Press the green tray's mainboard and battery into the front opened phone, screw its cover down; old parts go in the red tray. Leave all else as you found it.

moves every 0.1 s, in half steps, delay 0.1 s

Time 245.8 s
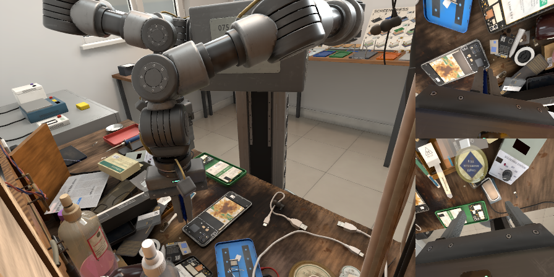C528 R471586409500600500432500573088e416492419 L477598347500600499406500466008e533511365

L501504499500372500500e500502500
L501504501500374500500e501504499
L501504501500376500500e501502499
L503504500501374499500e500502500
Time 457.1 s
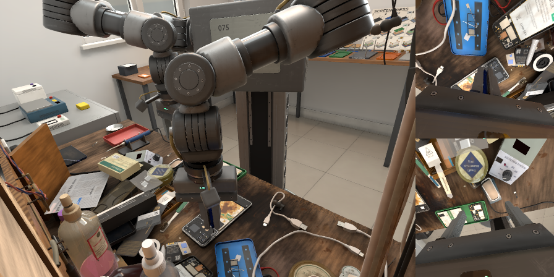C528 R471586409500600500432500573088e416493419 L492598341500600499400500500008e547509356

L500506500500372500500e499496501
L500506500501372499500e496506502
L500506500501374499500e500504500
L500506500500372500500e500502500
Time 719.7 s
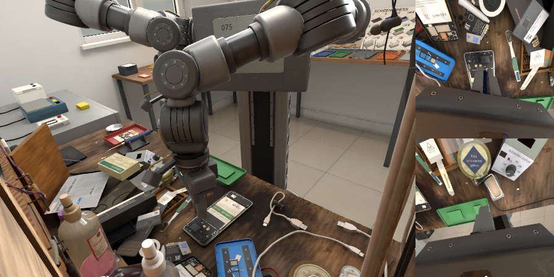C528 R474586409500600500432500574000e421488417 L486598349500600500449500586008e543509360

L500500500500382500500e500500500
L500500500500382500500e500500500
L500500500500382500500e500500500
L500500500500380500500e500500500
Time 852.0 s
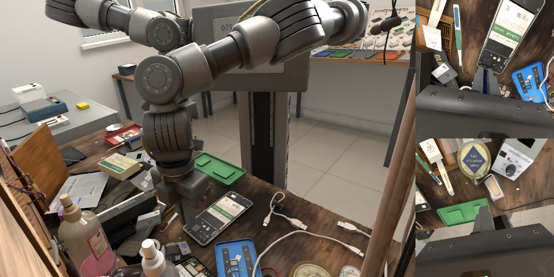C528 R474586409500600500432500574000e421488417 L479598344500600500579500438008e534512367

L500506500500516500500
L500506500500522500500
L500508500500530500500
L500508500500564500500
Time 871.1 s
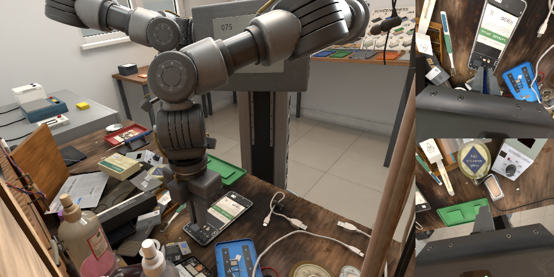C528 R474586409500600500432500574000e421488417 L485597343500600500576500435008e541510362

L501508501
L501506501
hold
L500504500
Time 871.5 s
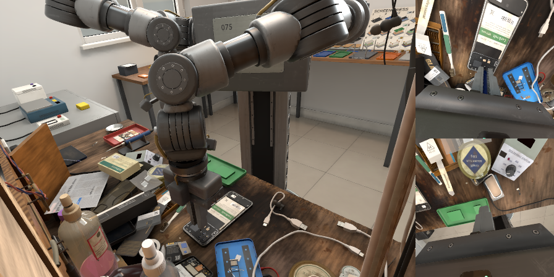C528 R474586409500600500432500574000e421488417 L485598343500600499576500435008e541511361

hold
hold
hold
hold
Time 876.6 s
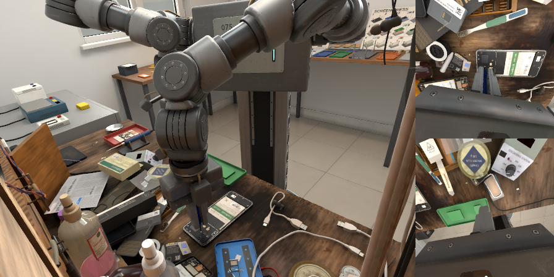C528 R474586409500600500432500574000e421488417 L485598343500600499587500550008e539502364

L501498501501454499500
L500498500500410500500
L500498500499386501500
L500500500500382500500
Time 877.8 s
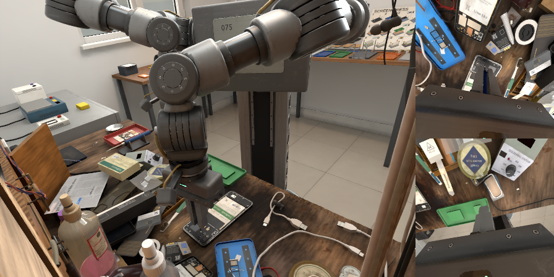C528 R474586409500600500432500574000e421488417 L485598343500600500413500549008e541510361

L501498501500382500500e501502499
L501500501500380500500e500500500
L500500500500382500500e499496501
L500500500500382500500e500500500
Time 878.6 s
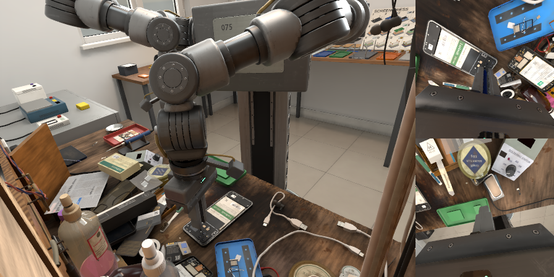C528 R474586409500600500432500574000e421488417 L485598343500600499461499408008e541510361

L500500500500382500500e500502500
L500500500500384500500e500500500
L500500500500382500500e500498500
L500500500501390501500
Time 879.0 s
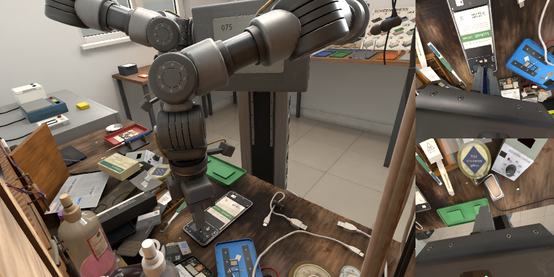C528 R474586409500600500432500574000e421488417 L485598343500600499542499409008e541510362

L500504500501426501500e503508497
L501506499
hold
L501504501
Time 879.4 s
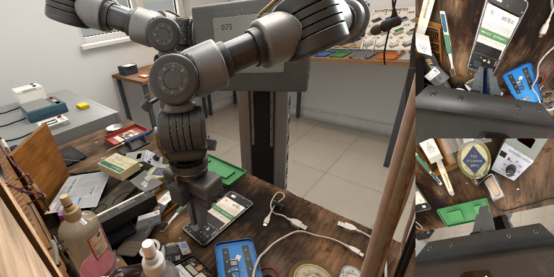C528 R474586409500600500432500574000e421488417 L485598343500600500576500436008e541511361

hold
hold
L500504500501508499500
L500506500501516499500
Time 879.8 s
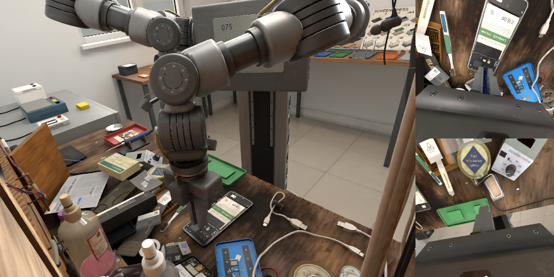C528 R474586409500600500432500574000e421488417 L485598343499600500576500435008e541511361

L501506501500522500500
L501508501500530500500
L500508500500566500500
L500508500500602500500
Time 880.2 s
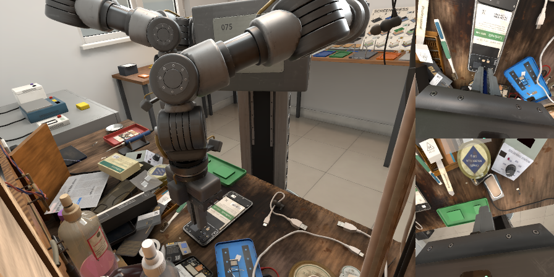C528 R474586409500600500432500574000e421488417 L485598343500600500563500422008e541510361

L500508500500622500500e495472509
L501508501499628499500
L501508501499628499500e492482509
L500508500500628500500e497496503
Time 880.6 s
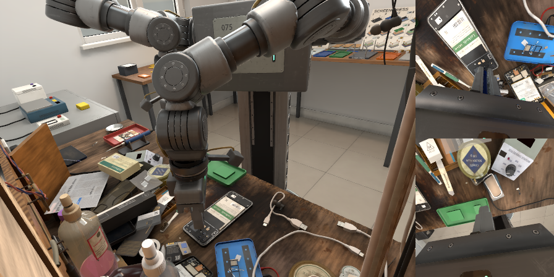C528 R474586409500600500432500574000e421488417 L485598343500600499484499401008e540505363

L500508500501628499500e500504500
L501508501500628500500e499508499
L501508501500626500500e497504500
L501506501500628500500e501502499
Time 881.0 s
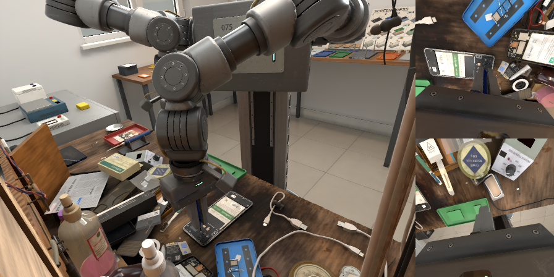C528 R474586409500600500432500574000e421488417 L485598343500600500413500451008e540504363

L501508501500628500500e496502502
L501508501500628500500e499508499
L501508501501626499500e500504500
L501508501501628499500e496506502
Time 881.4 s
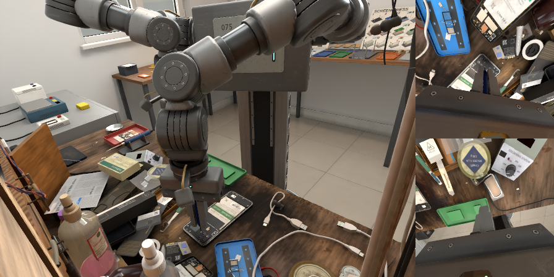C528 R474586409500600500432500574000e421488417 L485598343500600500412500547008e540504363

L501508501501628499500e500504500
L501508501500628500500e499508499
L501508501500628500500e497506500
L501508501501626499500e496506502
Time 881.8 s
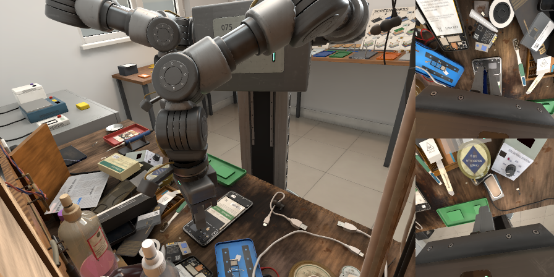C528 R474586409500600500432500574000e421488417 L485598343500600500471500596008e539504364

L501506501501626499500e500502500
L501508501501628499500e501506499
L501508501501628499500e501506499
L501506501501620499500e499500501
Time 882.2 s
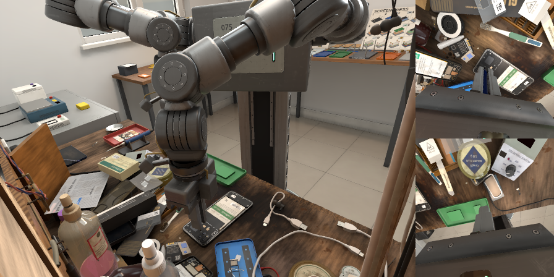C528 R474586409500600500432500574000e421488417 L485598343500600500556500583008e539504364

L501506501501578499500
hold
L501506501500508500500
hold
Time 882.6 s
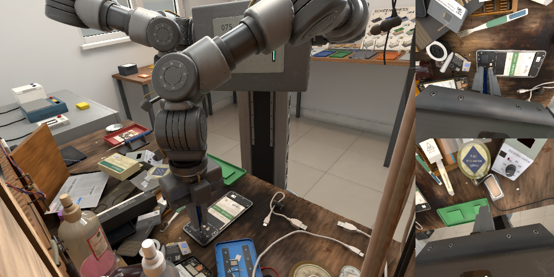C528 R474586409500600500432500574000e421488417 L485598343500600500586500551008e539503364

hold
hold
L501502501
L501498501501492499500
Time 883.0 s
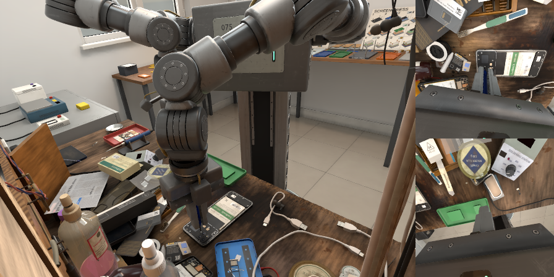C528 R474586409500600500432500574000e421488417 L485598343500600499587501550008e539503364

L501498501501454499500
L500498500500412500500
L500500500500388500500
L501500499500382500500
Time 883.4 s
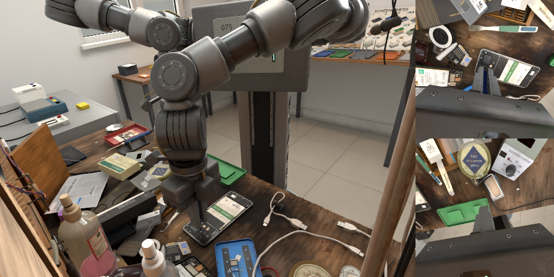C528 R474586409500600500432500574000e421488417 L485598343500600500559500581008e540505363

L500500500500382500500
L500500500500382500500e505514494
L500500503500382500500e501504499
L500498500499382499500e500500500
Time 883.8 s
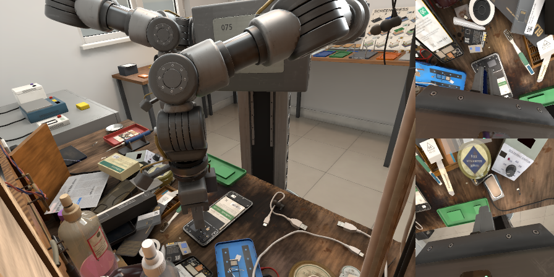C528 R474586409500600500432500574000e421488417 L485598343500600501479499598008e541510362

L500498500500380500500e501504499
L500500500500380500500e501502499
L500500500500380500500e500500500
L500500500500382500500e499498501
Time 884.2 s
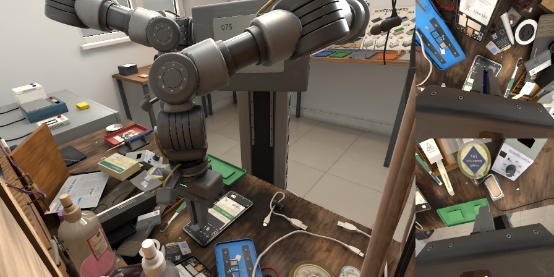C528 R474586409500600500432500574000e421488417 L485598343500600500413500549008e541510361

L500500500500384500500e499498501
L500500500500382500500e500502500
L500500500500382500500e500500500
L500500500500382500500e500500500
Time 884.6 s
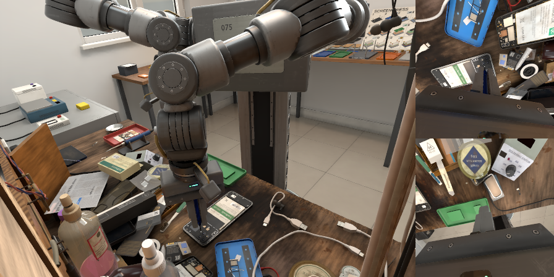C528 R474586409500600500432500574000e421488417 L485598343500600500405500468008e541510362

L500498500500382500500e500500500
L500500500500380500500e500502500
L501500501500380500500e500500500
L501500501500380500500e500498500
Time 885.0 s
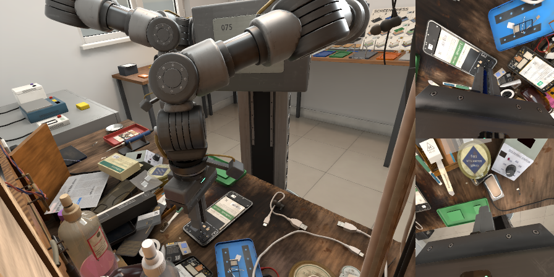C528 R474586409500600500432500574000e421488417 L485598343500600500461500408008e541510361

L500498500500380500500e500498500
L500500500500382500500e500502500
L500500500500384500500e500502500
L500500500500390500500
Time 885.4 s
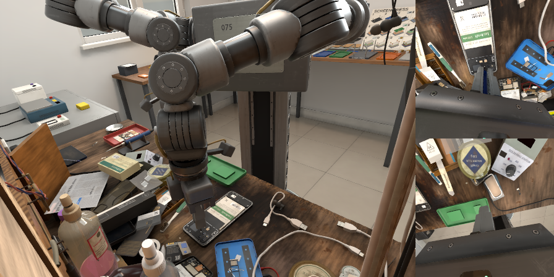C528 R474586409500600500432500574000e421488417 L485598343500600500543500410008e541510362

L500502500500428500500
L501508501
L500504500500496500500
L500504500
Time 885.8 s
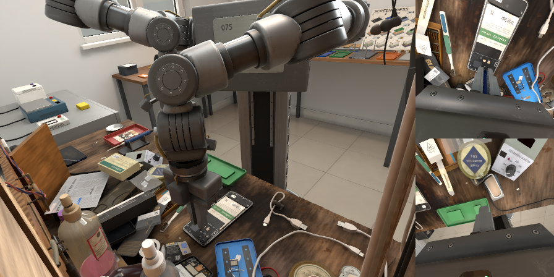C528 R474586409500600500432500574000e421488417 L485598343500600500576500435008e541512361

hold
hold
L500506500500508500500
L500506500500516500500
L500506500500522500500
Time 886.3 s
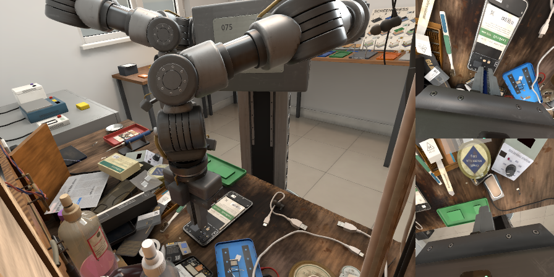C528 R474586409500600500432500574000e421488417 L485598343500600500576500435008e541512361

L500508500500532500500e499492501
L500508500500566500500e501480501
L500508500500602500500
L500508500500622500500
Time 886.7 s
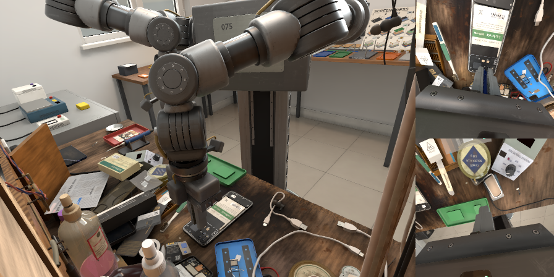C528 R474586409500600500432500574000e421488417 L485598343500600500556500417008e540510362

L500508500500628500500
L500506500500628500500
L500508500500630500500e496492504
L500508500500628500500e499500501
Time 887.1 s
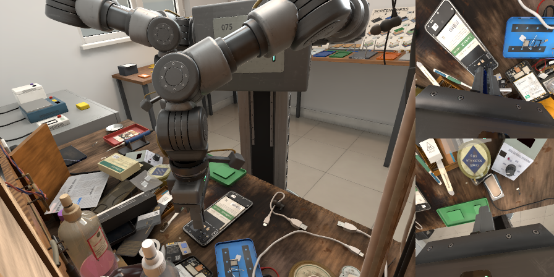C528 R474586409500600500432500574000e421488417 L485598343499600500473500404008e540505363

L500508500500628500500e500502500
L500506500500628500500e499498501
L501508501500628500500e500500500
L501508501500628500500e501504499
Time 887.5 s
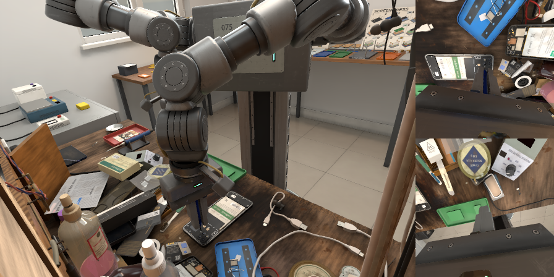C528 R474586409500600500432500574000e421488417 L485598343500600500408500460008e539504364

L501508501500630500500e501504499
L501508501500630500500e499508499
L501508501500628500500e499508499
L501508501501628499500e497510500
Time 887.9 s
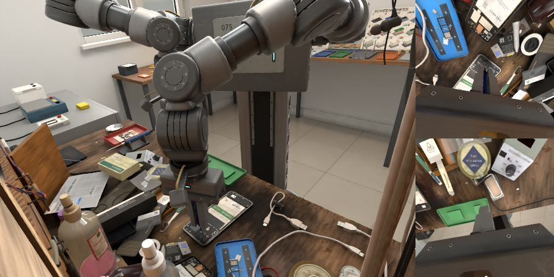C528 R474586409500600500432500574000e421488417 L485598343500600500412500547008e540504363

L501508501501626499500e496508502
L501508501501628499500e499502501
L501508501500628500500e500500500
L501506501500628500500e500500500
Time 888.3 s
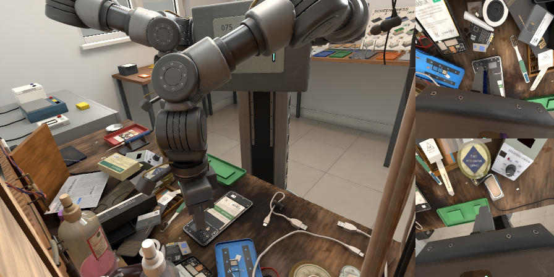C528 R474586409500600500432500574000e421488417 L485598343500600500481500598008e539504364

L501506501501628499500e497508500
L501508501501628499500e496504502
L501508501501620499500e496494504
L501508501500578500500
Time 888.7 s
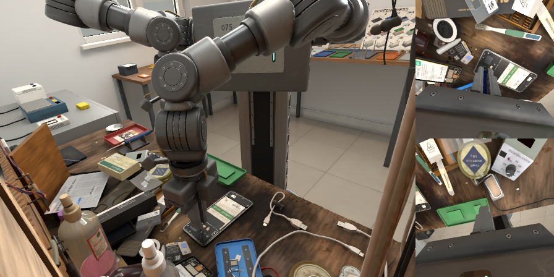C528 R474586409500600500433500574000e421488417 L485598343500600500565500576008e539504364

L501506501500532500500
L501508501501508499500
hold
hold
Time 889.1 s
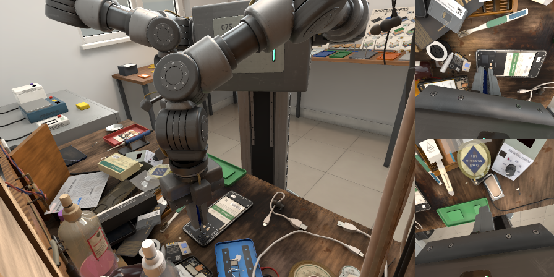C528 R474586409500600500432500574000e421488417 L485598343500600500586500550008e539502364

L501502501
L501498501500494500500
L501498501500454500500
L500498500500412500500
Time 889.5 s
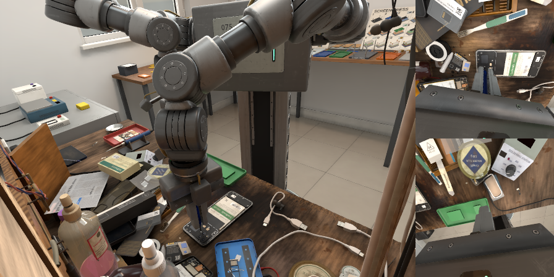C528 R474586409500600500432500574000e421488417 L485598343500600500586500552008e539502364

L500500500500388500500
L501500499500384500500
L501500499500382500500
L501500501500382500500
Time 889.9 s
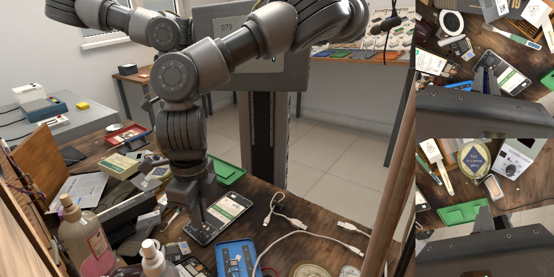C528 R474586409500600500432500574000e421488417 L485598343500600500531500595008e540507362

L500500503500382500500e499516499
L500500500500382500500e500502500
L500500500500382500500e499496501
L500500500500382500500e500502500
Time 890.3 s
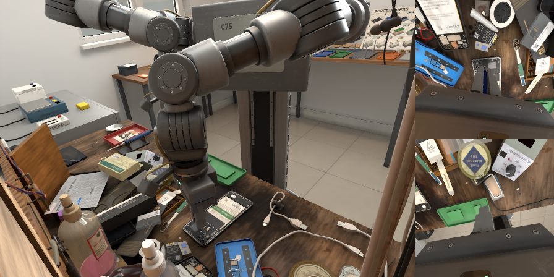C528 R474586409500600500432500574000e421488417 L485598343500600500450500586008e541510362

L500498500500382500500e500500500
L500500500500382500500e500502500
L500500500500382500500e500500500
L500500500500382500500e500500500
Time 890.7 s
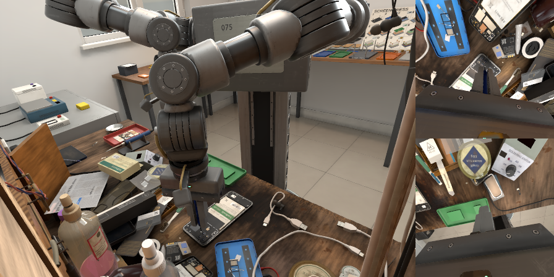C528 R474586409500600500432500574000e421488417 L485598343500600500402500520008e541510361

L501500501500380500500e500500500
L499500501500380500500e500500500
L500500500500382500500e499498501
L500500500500384500500e499496501
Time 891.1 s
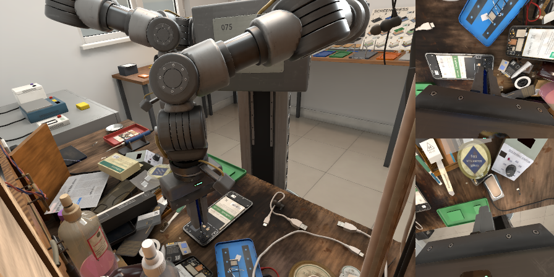C528 R474586409500600500432500574000e421488417 L485598343500600500420500439008e541510361

L500498500500382500500e500500500
L500498500500380500500e500502500
L500500500500382500500e500502500
L500500500500382500500e500498500
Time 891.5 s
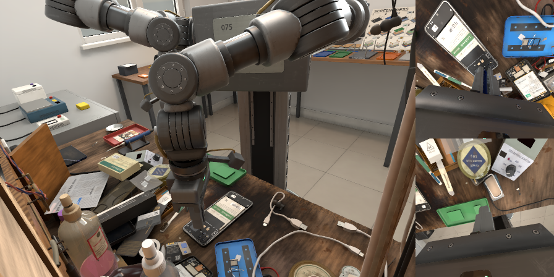C528 R474586409500600500432500574000e421488417 L485598343500600500503500400008e541510362

L500500500500382500500e500500500
L500500500500390500500e500500500
L500504500500428500500
L500504500
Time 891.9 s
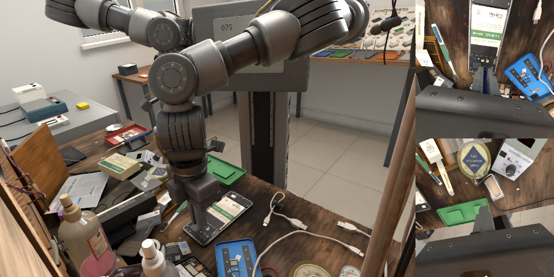C528 R474586409500600500432500574000e421488417 L485598343500600500573499432008e540510362

L501504501500496500500
hold
hold
L500506500500508500500
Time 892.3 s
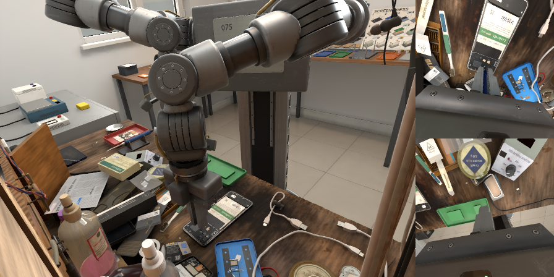C528 R474586409500600500432500574000e421488417 L485598343500600499576499436008e540511362

L500506500500516500500
L500506500500522500500
L500508500501530501500
L500508500500560500500
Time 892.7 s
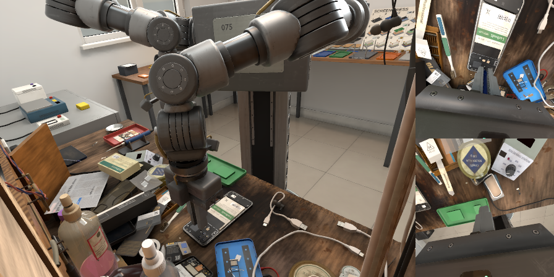C528 R474586409500600500432500574000e421488417 L485598343500600499571499429008e540510362

L500508500500592500500e493480507
L500508500501608499500e493470510
L501508501500612500500e491474510
L501508501500614500500e496490504
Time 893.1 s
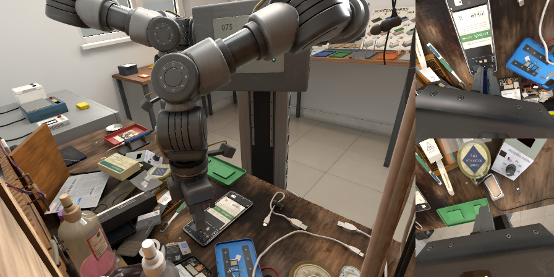C528 R474586409500600500432500574000e421488417 L485598343500600500523500403008e540506363

L501508501500614500500e500500500
L501508501500614500500e499508499
L501508501500614500500e501502499
L501508501500612500500e497504500
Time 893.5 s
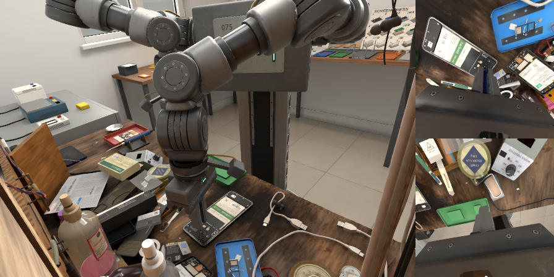C528 R474586409500600500432500574000e421488417 L485598343499600500446499416008e540504363

L501508501500612500500e497506500
L501508501501614499500e496506502
L501508501501606499500e496508502
L501508501500570500500e497506500
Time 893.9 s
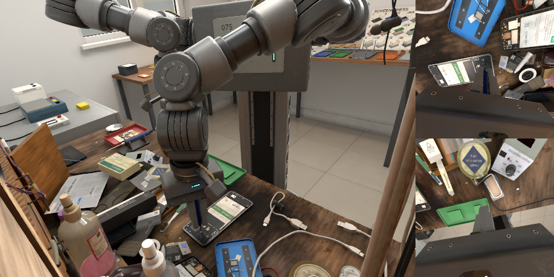C528 R474586409500600500432500574000e421488417 L485598343500600500401500487008e539504363

L501508501500530500500e503506497
hold
hold
L501508501501548499500e500504500
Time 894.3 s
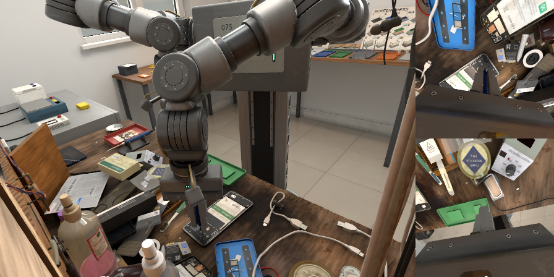C528 R474586409500600500432500574000e421488417 L485598343499600500400499508008e540504363

L501508501501596499500e499502501
L501508501500618500500e500500500
L501508501500620500500e500500500
L501508501501620499500e496506502
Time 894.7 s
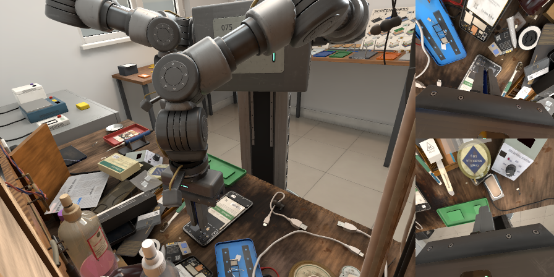C528 R474586409500600500432500574000e421488417 L485598343500600500418500557008e540504363

L501508501501620499500e496506502
L501508501501622499500e501506499
L501508501500622500500e497506500
L501508501500622500500e497506500
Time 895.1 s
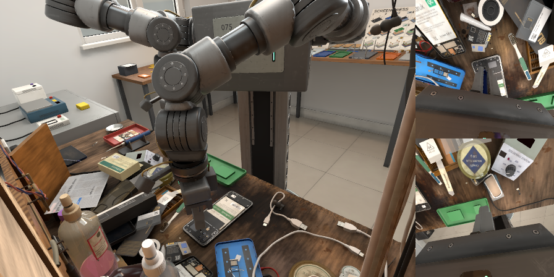C528 R474586409500600500432500574000e421488417 L485598343500600500487500599008e539504364

L501508501501622499500e501506499
L501508501501620499500e497508500
L501508501501614499500e500502500
L501508501500574500500e500500500
